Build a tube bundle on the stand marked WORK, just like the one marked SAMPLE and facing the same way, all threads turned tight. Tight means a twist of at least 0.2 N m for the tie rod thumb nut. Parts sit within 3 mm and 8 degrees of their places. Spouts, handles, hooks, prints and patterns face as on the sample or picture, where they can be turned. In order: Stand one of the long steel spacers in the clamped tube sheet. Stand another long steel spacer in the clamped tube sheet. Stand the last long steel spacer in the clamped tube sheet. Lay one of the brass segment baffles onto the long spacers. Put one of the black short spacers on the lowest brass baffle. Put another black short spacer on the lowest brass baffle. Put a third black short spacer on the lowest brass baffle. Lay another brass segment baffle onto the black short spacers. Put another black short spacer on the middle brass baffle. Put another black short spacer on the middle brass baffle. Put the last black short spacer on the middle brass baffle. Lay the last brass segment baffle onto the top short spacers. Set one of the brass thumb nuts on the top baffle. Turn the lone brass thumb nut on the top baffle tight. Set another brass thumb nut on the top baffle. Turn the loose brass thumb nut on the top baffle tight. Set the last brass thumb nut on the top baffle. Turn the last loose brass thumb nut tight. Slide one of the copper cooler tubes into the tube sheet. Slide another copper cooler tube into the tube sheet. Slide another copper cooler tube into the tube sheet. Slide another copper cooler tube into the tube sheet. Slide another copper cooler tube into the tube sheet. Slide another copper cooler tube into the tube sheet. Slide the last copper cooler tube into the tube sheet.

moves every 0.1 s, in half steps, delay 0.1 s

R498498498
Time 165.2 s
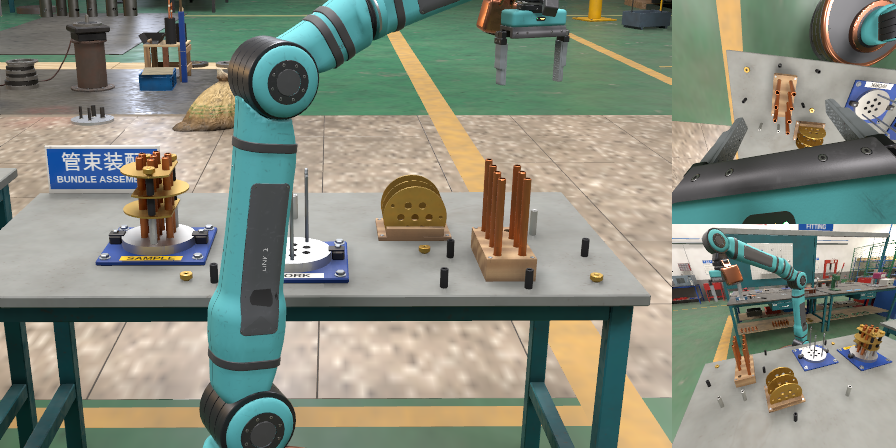C518 R586560660500600500406500467110

B495502500
B483506500
B469511500
B457515500
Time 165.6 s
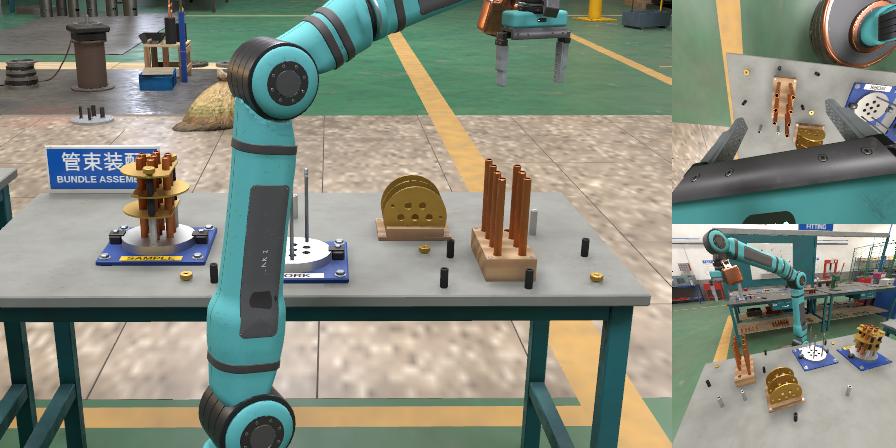C518 R586560658500600499406500467110

B452517500
B454516501
B463513501
B476508500
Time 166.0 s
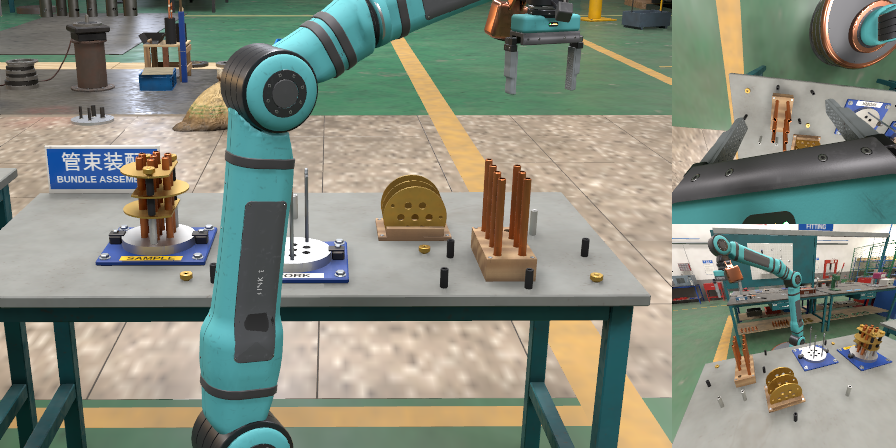C518 R586560634500600500406500466110

hold
hold
R498498502
hold
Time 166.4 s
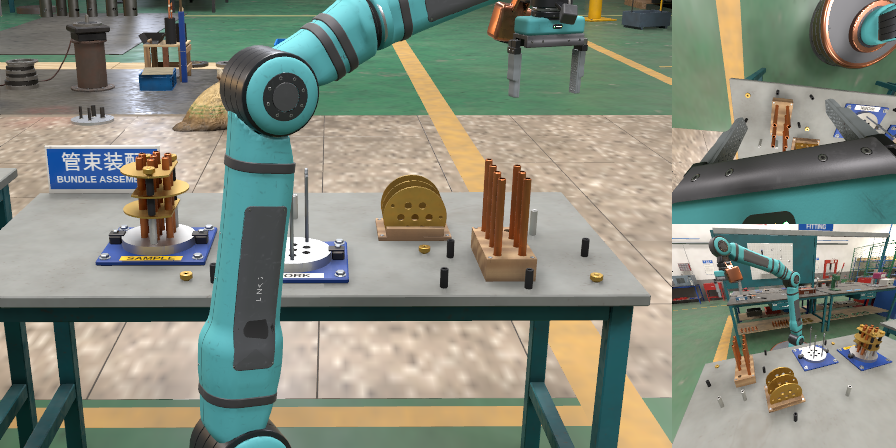C518 R587560631500600500406500467110

hold
hold
hold
R488504510500500500460
R473512528500500500460
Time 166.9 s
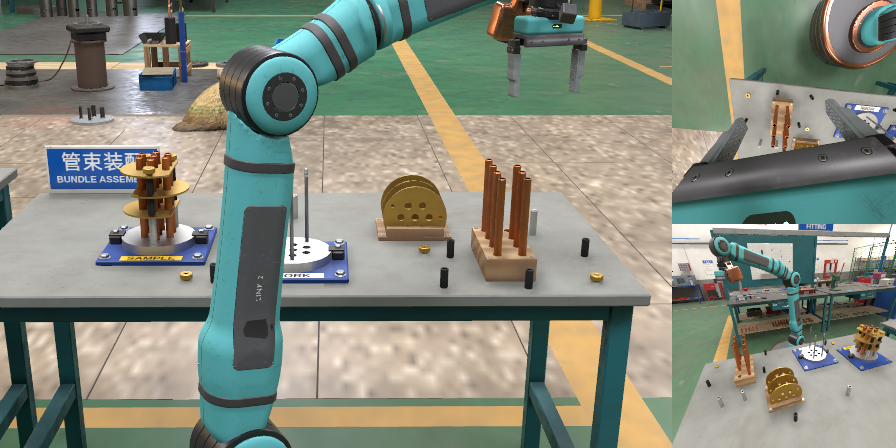C518 R586560630500600500406500467110

R452528552500500500460
R434542571500500500460
R424554584500502500466
R418560591498506502500
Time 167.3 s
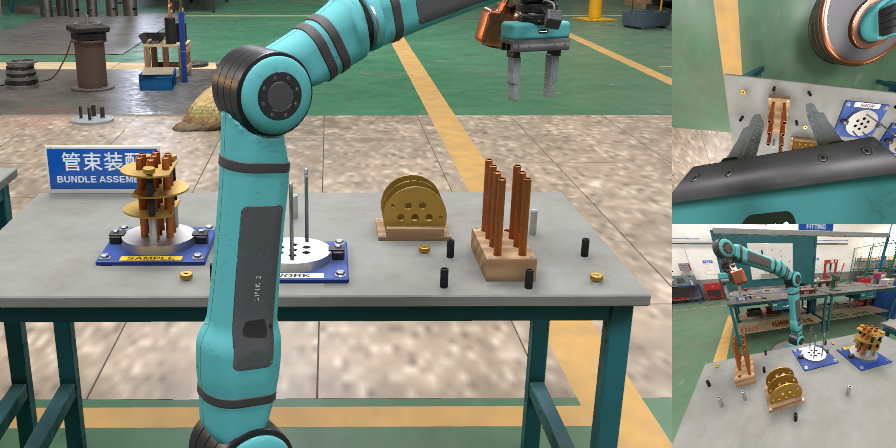C518 R582563635500600499406500467060

R414562594498512502500
R413562596495518503500
R412560594493526503500
R412560594489532504500
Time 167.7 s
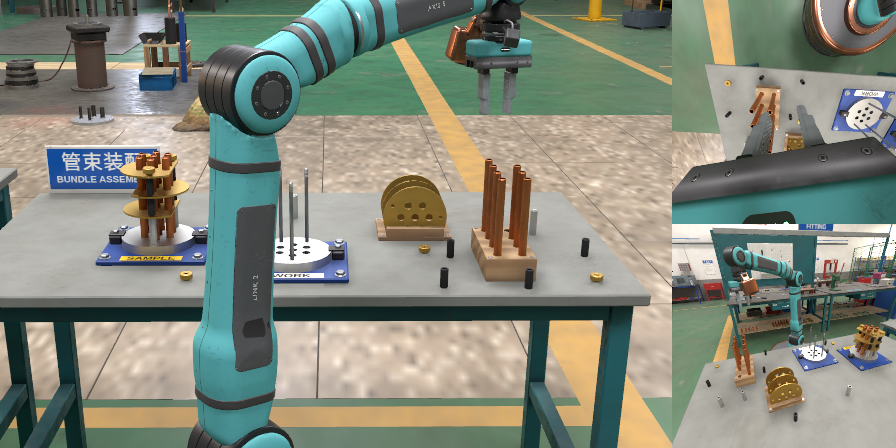C518 R568574652499600497404499472036

R412560594487536506500
R411560596487538506500
R409560595487540506500
R407558595487542506500
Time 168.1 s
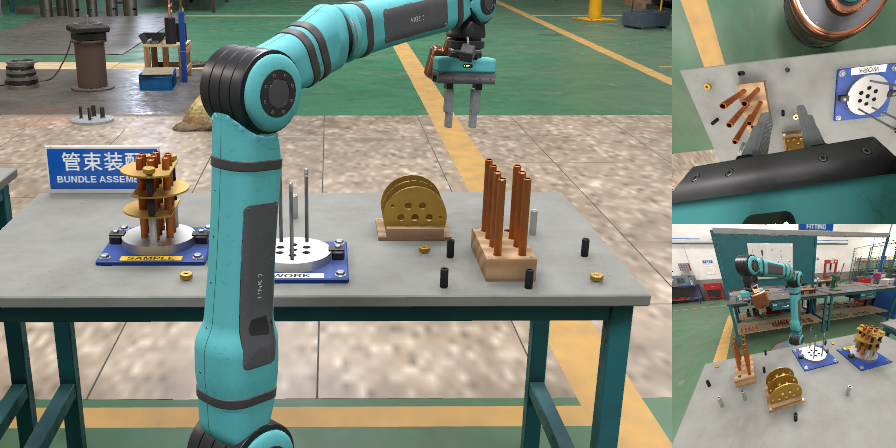C518 R554584668496599491401495490036

R407558595487542506500
R409558595487542506500
R409558595487542506500
R409558595486542508500
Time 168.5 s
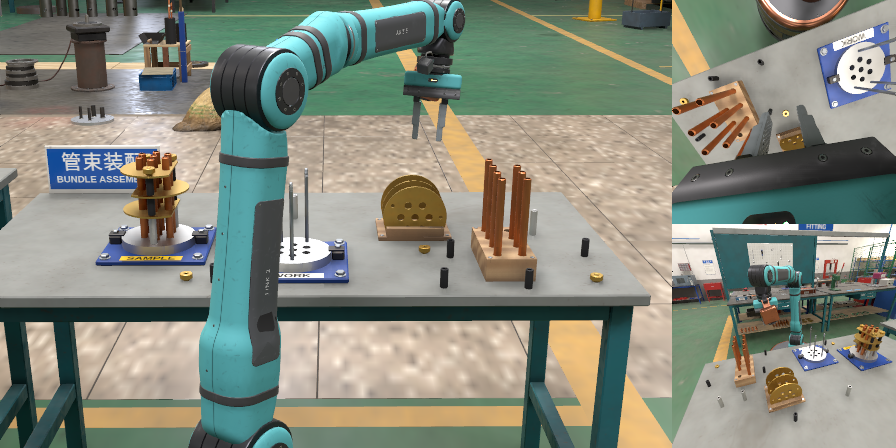C518 R542592681491599485401493510036

R407556597486542508500
R409556597484542507500
R409556597485542505500
R409556597485542505500
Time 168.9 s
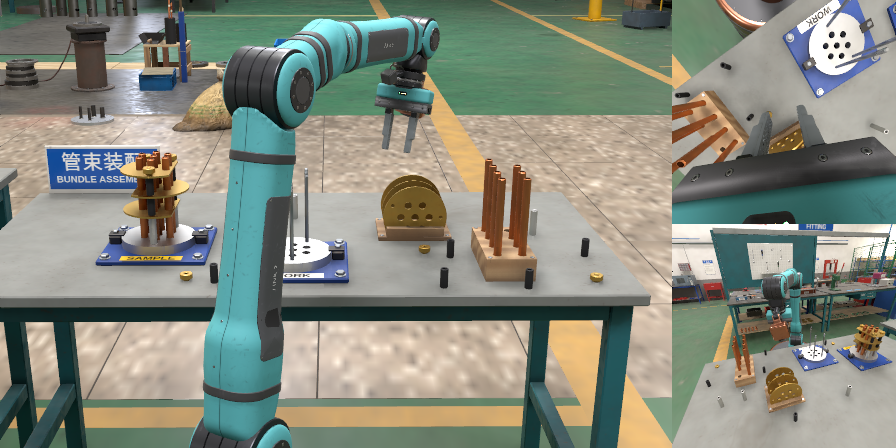C518 R528602697484597480406491534036

R407554597487542506500
R407554597487542506500
R407554597487542506500
R409554599487542506500
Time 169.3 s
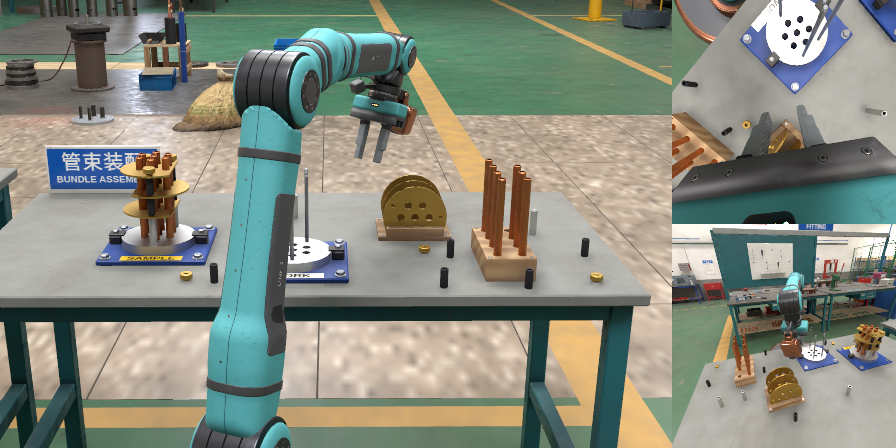C518 R512612715475594476418493557036

R406554601486540508500
R408554601486540508500
R409554599487538506500
R409552599489534504500
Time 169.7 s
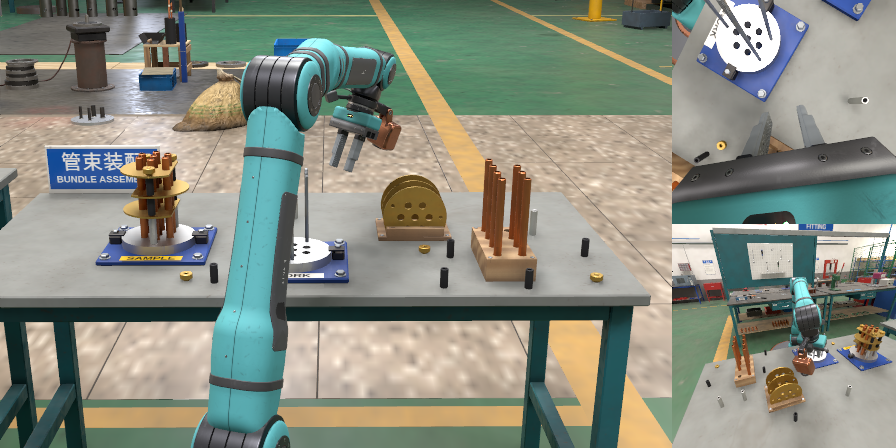C518 R499620729468592475431496573036

R409554599491528504500
R408554601493520503500
R413554598495514503500
R418552593
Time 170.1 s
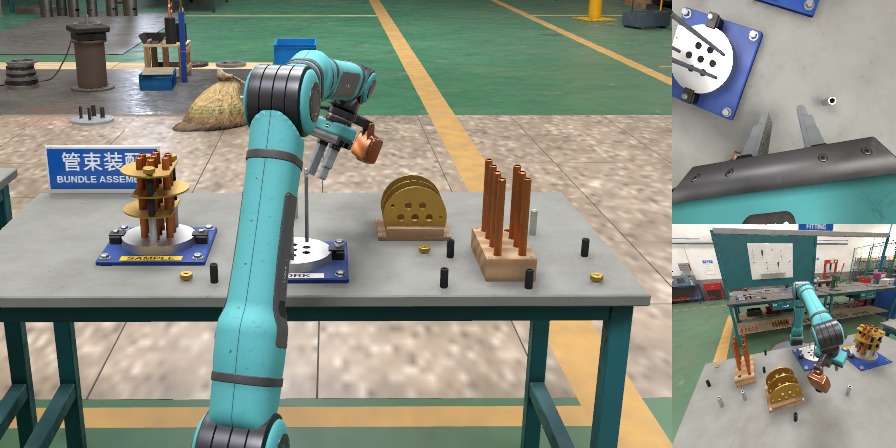C518 R483630748461589476447500585036

R433548575
R451540554
R472526529
hold
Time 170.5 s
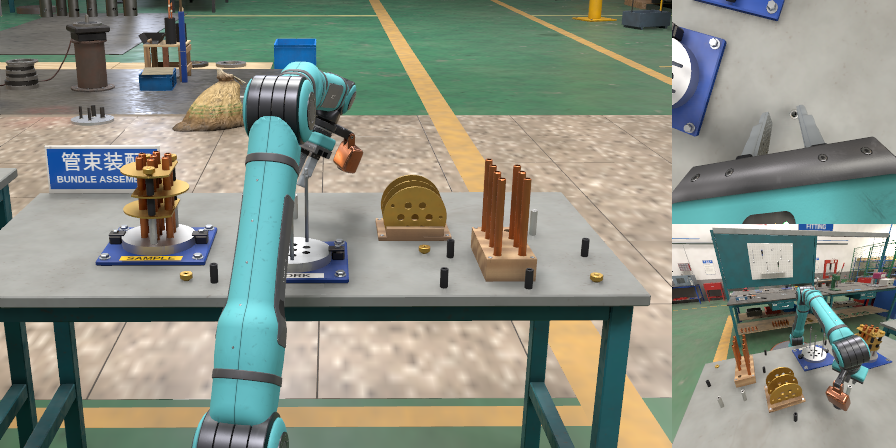C518 R472638761460588476449501586036

hold
hold
hold
R498498498
hold
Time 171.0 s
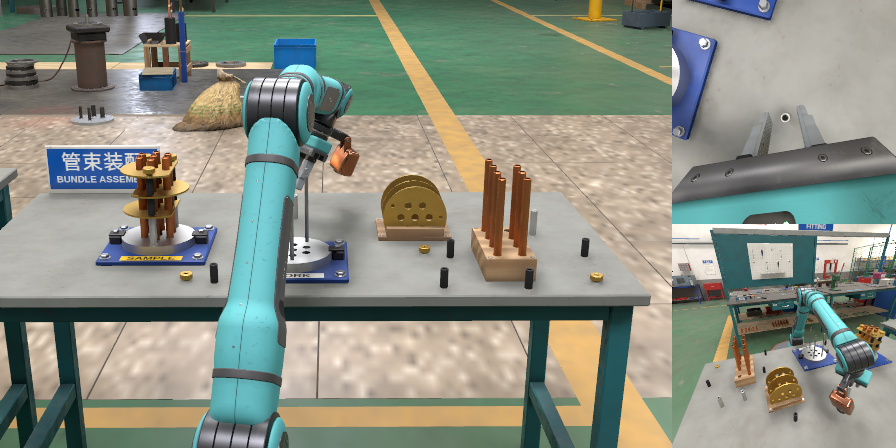C518 R471640763460588476449500586036

hold
R498496498
R497494495
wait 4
R500512498
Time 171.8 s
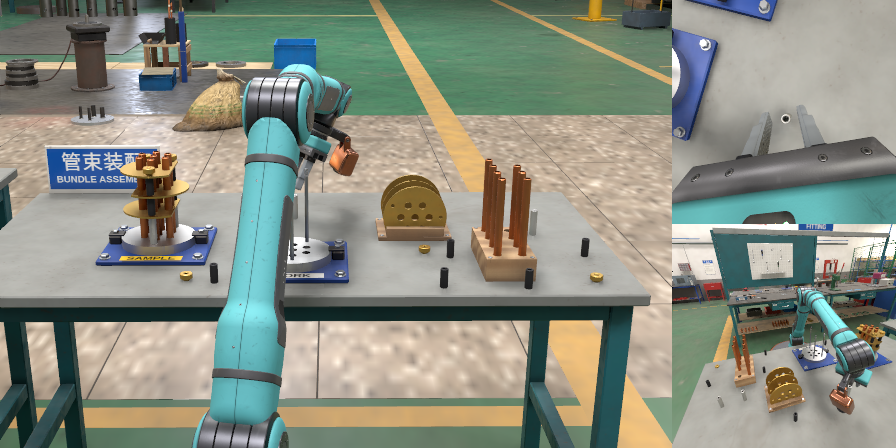C518 R470640762460588476449500586036

R501528496
R501546496
R501552496
R501546496
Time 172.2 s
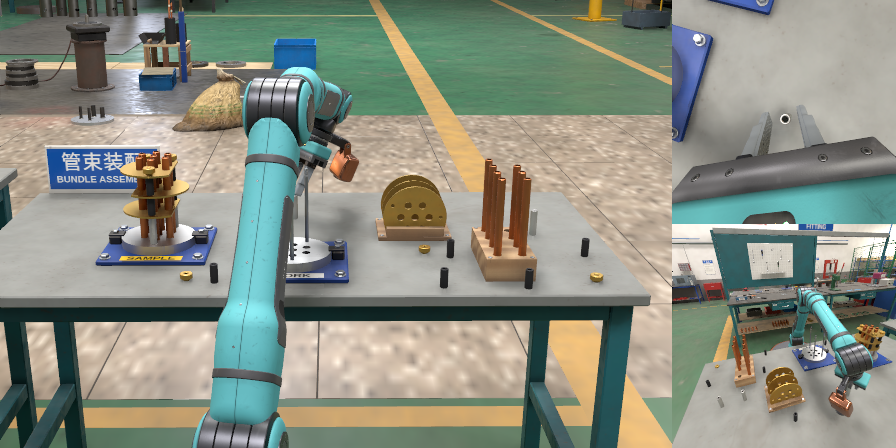C518 R470645762459588476449500586036

R500534498
hold
hold
R498500498
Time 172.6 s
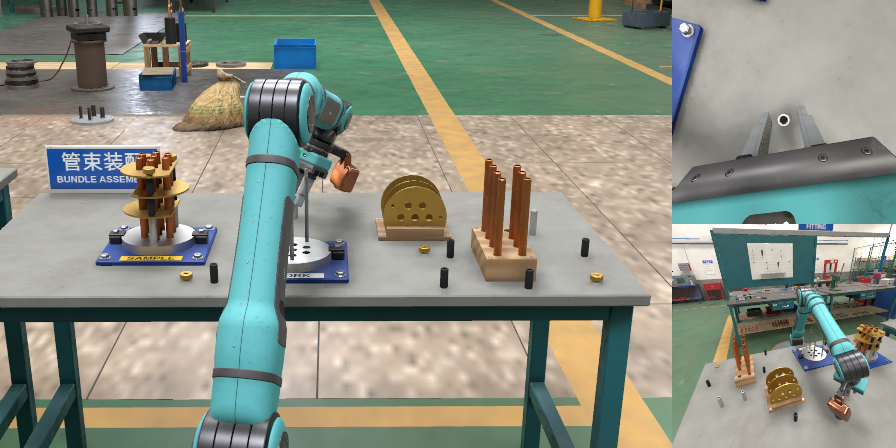C518 R471650762459588476449500586036

R498498498500500500464
hold
hold
hold
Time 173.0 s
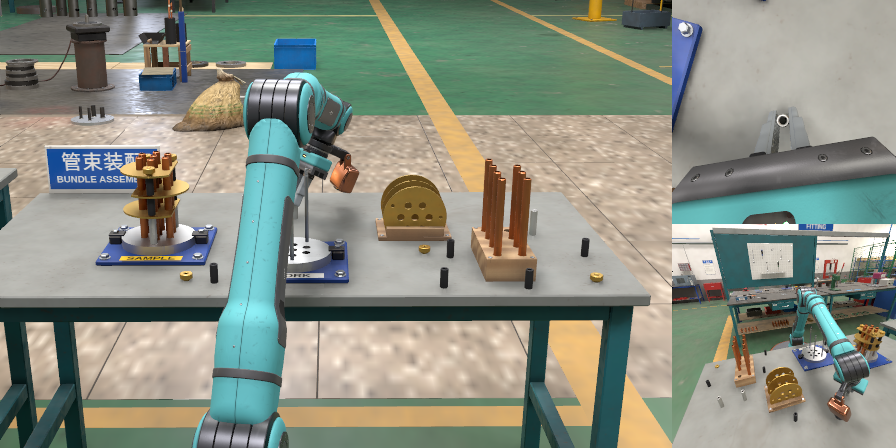C518 R470651762459588476449500586015

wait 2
R500480490
R502460478
R508434455
R512414433
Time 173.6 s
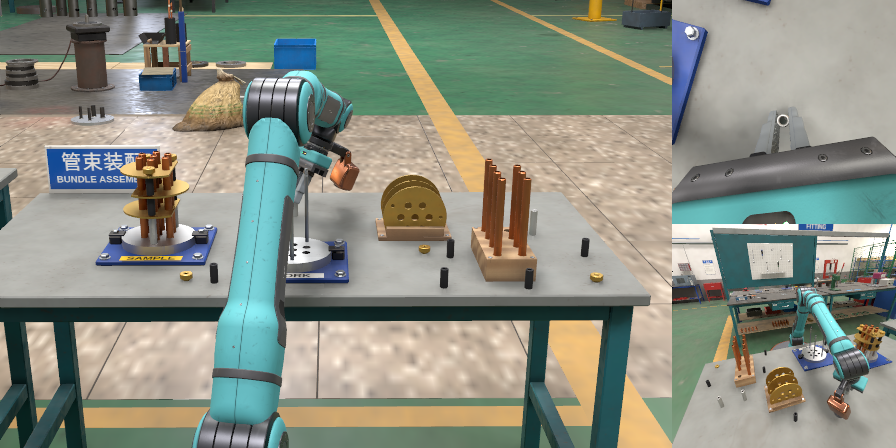C518 R471648761459588476449500586014

R515400415
R517396406
R516396399
R517398397
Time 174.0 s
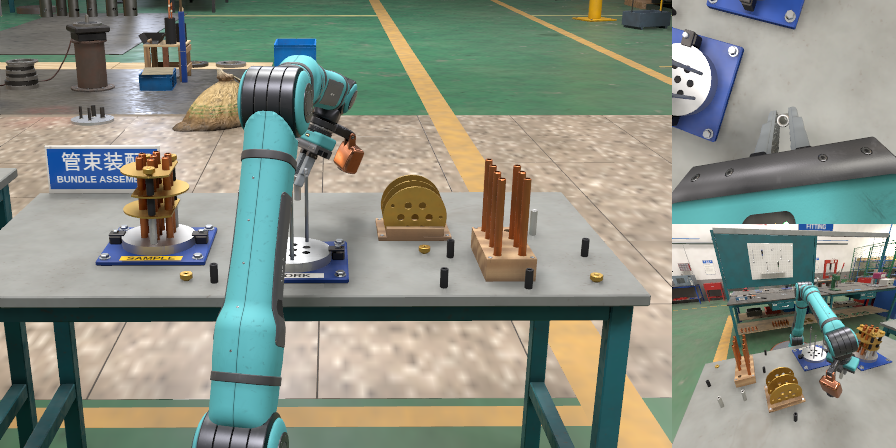C518 R473635750459588476450500586014

R517398393
R518400391
R517402387500500500500
R515406387
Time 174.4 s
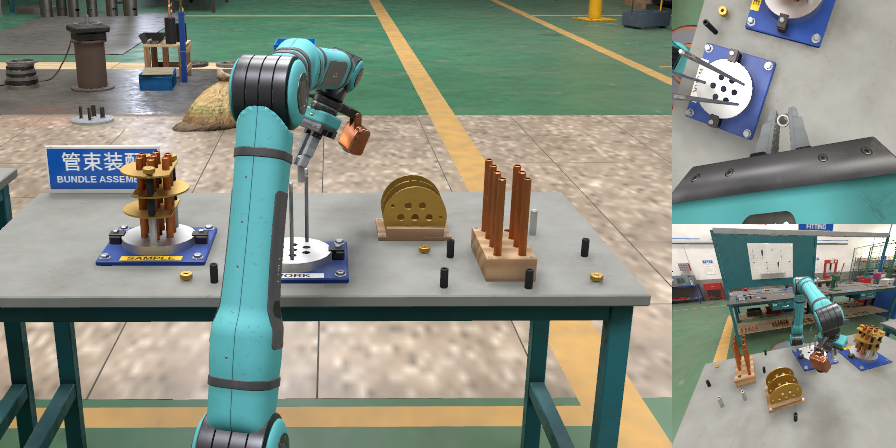C518 R476617731459588476450500586014

R513410382
R514414381
R512422378
R509436382
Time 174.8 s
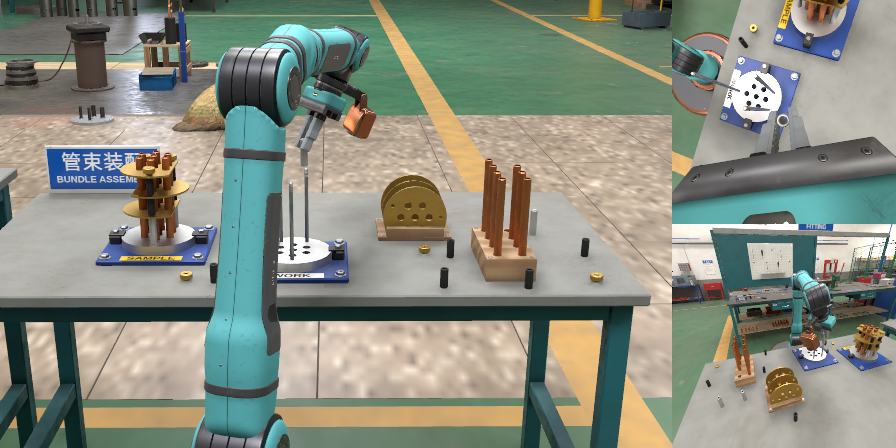C518 R478604713459588477450500587014

R507464406
R504492434
R501506464
hold
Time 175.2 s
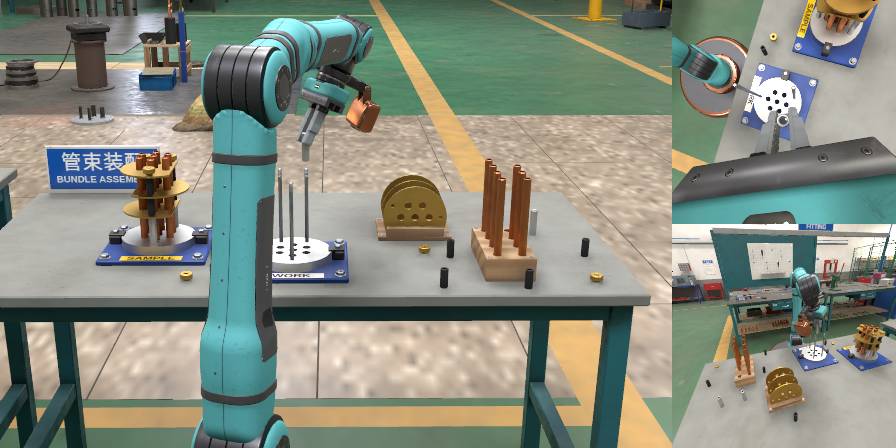C518 R480598699459588477450500586014

hold
hold
hold
R500504498
R500512498
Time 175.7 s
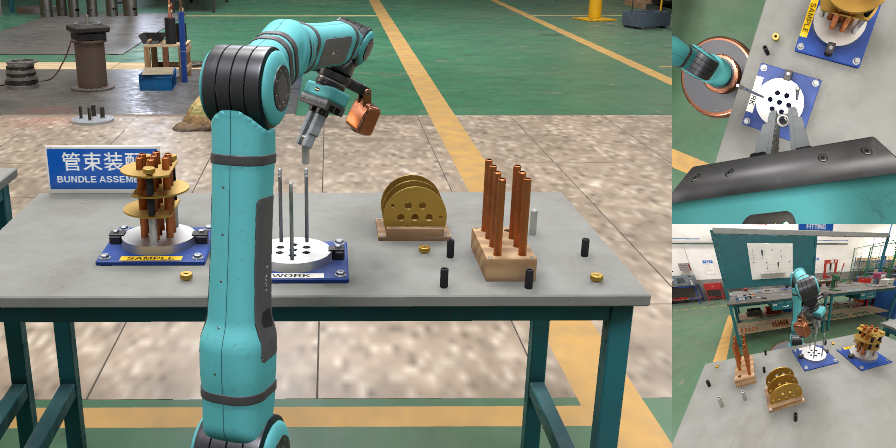C518 R480599698459588476450500586014

R500520498
R500528498
R498542498
R498562498
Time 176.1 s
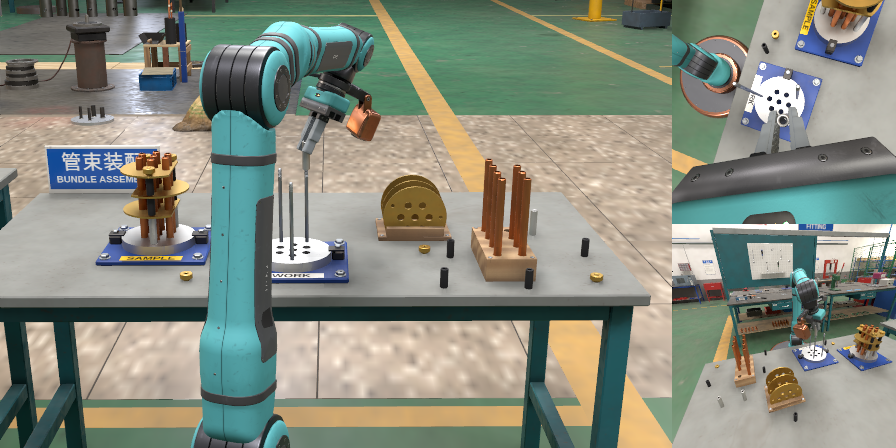C518 R480602698459588476450500586014

R499590496
R499612496
R499628496
R499634496
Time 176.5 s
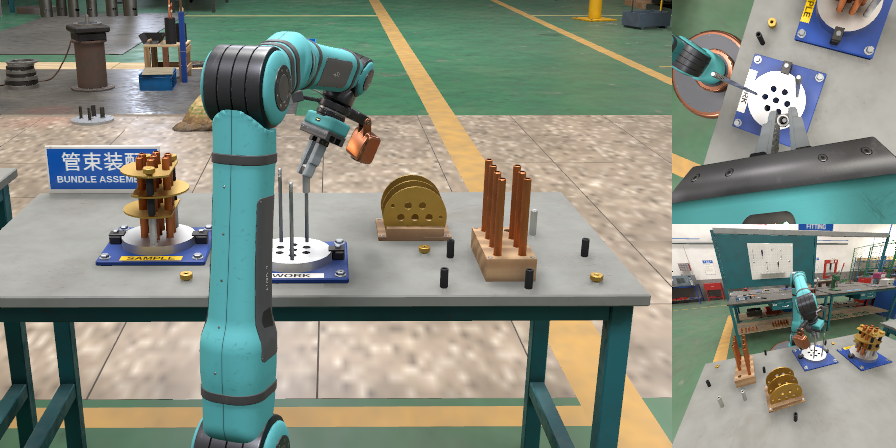C518 R480617698459588476450500586014

R499628496
R500612498
R500582498
R500554498
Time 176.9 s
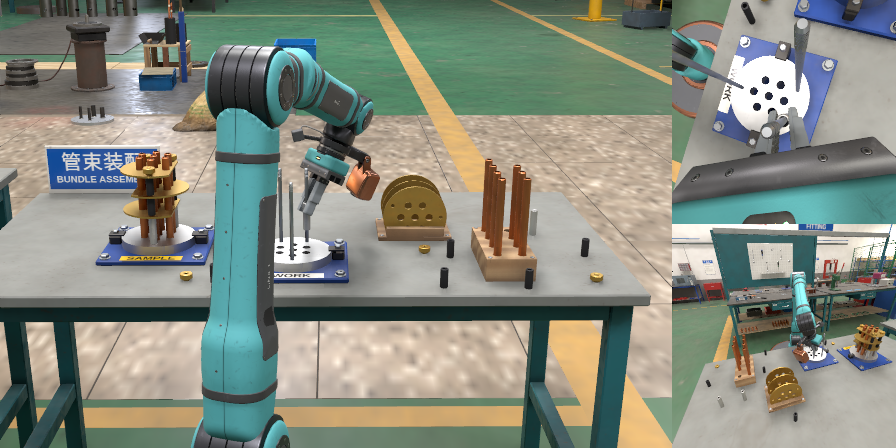C518 R480637698459588476450500586014

R500528498
hold
hold
hold
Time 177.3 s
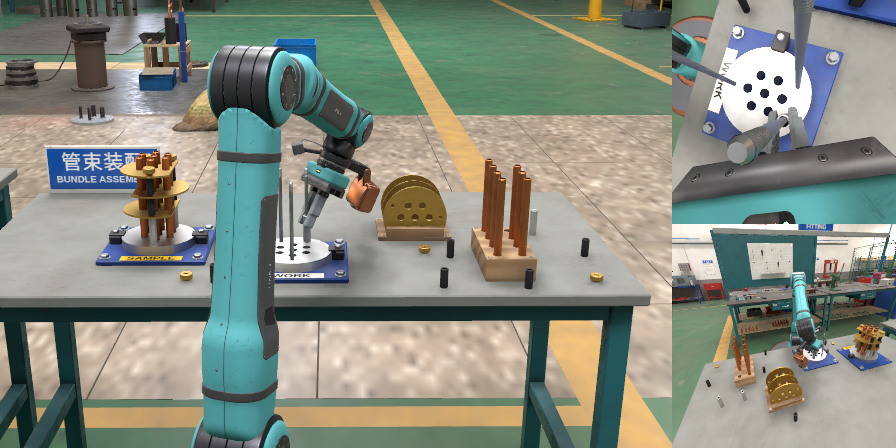C518 R480643698459588476450500586014

R498498498
hold
hold
hold
R498498498500500500512
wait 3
R500488498
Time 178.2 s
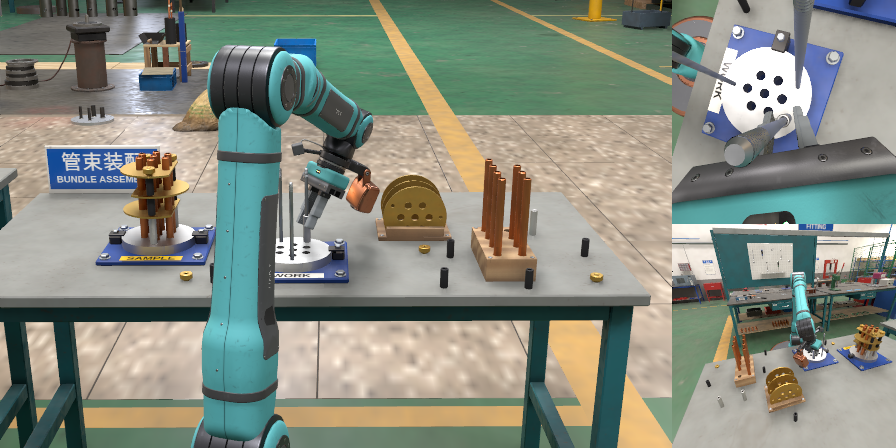C518 R480643698459588476450500586026

R500472498
R500444498
R498410498
R498382498
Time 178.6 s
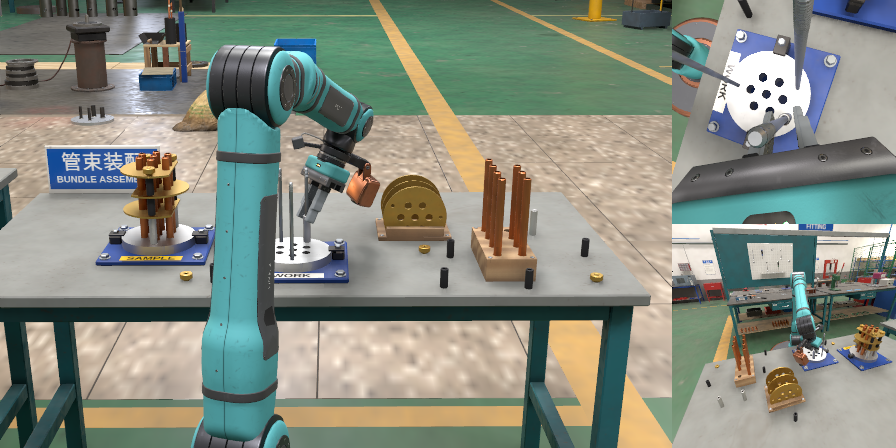C518 R480638698459588476450500586026

R498364498
R500358498
R502356498
R516364503500496500510
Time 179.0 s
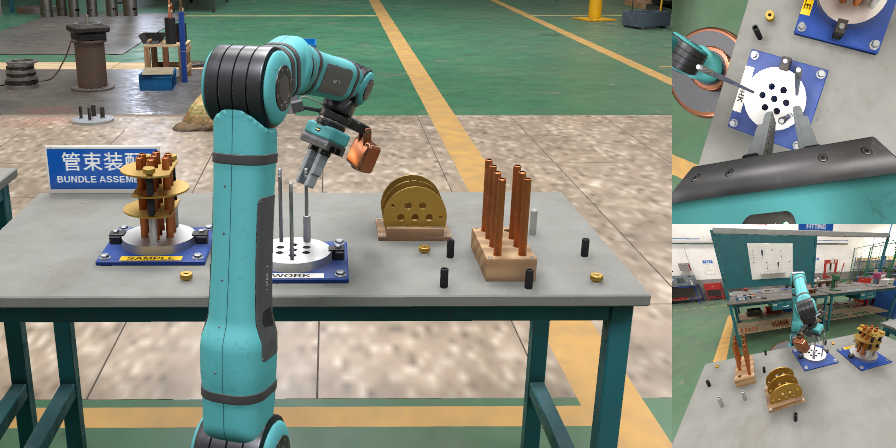C518 R480617698459588476450500586026

R545384512500488500500
R579416523500480500500
R608460532500468500500
R623498537500460500500
